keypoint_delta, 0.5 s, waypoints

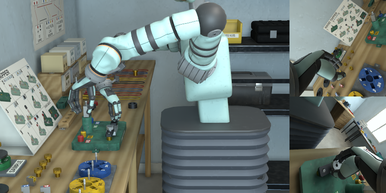R -126 552 1775, -1 100 2, 50 2 -87, 21, tips 12 22 104, 20 56 105, 6 56 105. L -186 400 1362, 0 100 0, 92 0 -39, 19, tips 13 -23 105, 20 -55 105, 5 -55 105. Base. Camera 617, 0 26 97, 100 1 0

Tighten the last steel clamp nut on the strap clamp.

R500501501533501488472500511t502509498i499494498m500494498 L500501499503499498495499502t500500500m500499500 B500500499
